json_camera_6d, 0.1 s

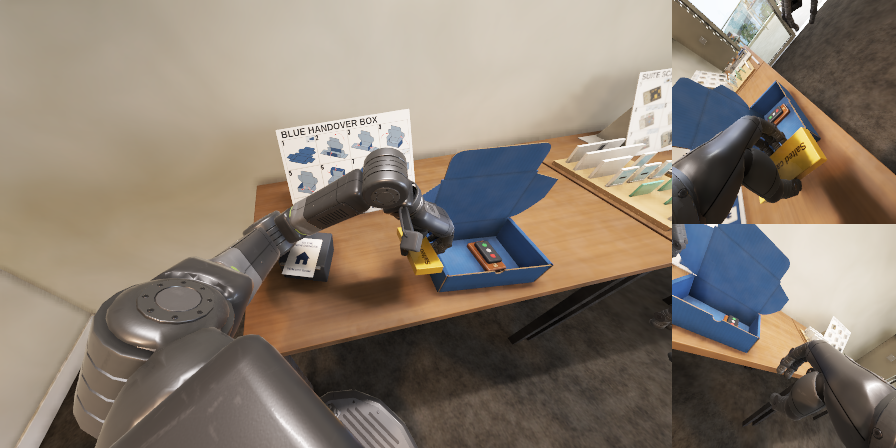R 507 174 334, 14 42 90, 19 -90 40, 30, tips 15 24 124, 24 69 125, 7 69 125, -10 40 66, -21 39 60. L 187 56 489, 4 62 78, -100 8 -2, 50, tips 15 -11 124, 21 -75 126, 4 -76 125, -12 -76 122, -27 -71 109. Base. Head 41 42. Camera 1329, -6 -70 -71
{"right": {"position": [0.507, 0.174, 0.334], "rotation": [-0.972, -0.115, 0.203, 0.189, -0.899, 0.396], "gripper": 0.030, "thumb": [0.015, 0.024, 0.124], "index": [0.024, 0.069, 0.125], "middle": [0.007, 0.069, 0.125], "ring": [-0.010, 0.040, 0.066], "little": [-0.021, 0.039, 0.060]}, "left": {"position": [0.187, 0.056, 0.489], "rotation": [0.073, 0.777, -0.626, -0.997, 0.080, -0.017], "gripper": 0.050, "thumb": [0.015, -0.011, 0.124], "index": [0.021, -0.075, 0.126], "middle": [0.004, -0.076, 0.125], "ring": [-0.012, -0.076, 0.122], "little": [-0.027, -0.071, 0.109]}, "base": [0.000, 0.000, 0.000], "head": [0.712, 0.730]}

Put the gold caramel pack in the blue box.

{"right": {"position": [0.507, 0.174, 0.334], "rotation": [-0.972, -0.115, 0.203, 0.188, -0.899, 0.395], "gripper": 0.030, "thumb": [0.016, 0.023, 0.124], "index": [0.024, 0.069, 0.125], "middle": [0.007, 0.069, 0.125], "ring": [-0.010, 0.040, 0.067], "little": [-0.021, 0.039, 0.060]}, "left": {"position": [0.254, 0.049, 0.490], "rotation": [0.089, 0.801, -0.592, -0.995, 0.096, -0.019], "gripper": 0.035, "thumb": [0.016, -0.034, 0.121], "index": [0.020, -0.062, 0.123], "middle": [0.005, -0.067, 0.123], "ring": [-0.012, -0.074, 0.122], "little": [-0.027, -0.071, 0.109]}, "base": [0.000, 0.000, 0.000], "head": [0.711, 0.730]}
